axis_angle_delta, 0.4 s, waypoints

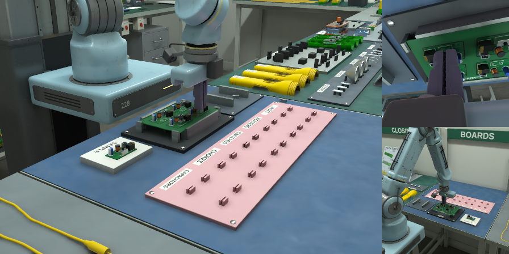R 428 -88 46, 0 0 -100, 1 -100 0, 1. Base. Camera 841 -764 319, -50 78 -38, 84 54 0

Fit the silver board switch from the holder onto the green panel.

position: 0.0 0.0 -0.6; gripper: 0.0
base: 0.0 0.0 0.0
